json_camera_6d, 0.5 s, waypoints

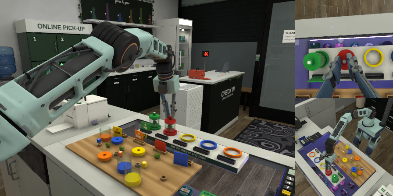R 104 70 915, 16 86 48, 87 11 -48, 16. Base. Camera 420, -1 -97 -25
{"arm": {"position": [0.104, 0.070, 0.915], "rotation": [0.466, -0.497, 0.732, 0.870, 0.107, -0.481], "gripper": 0.016}, "base": [0.000, 0.000, 0.000]}

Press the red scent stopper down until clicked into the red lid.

{"arm": {"position": [0.104, 0.072, 0.915], "rotation": [0.466, -0.497, 0.732, 0.870, 0.107, -0.481], "gripper": 0.031}, "base": [0.001, 0.000, 0.000]}
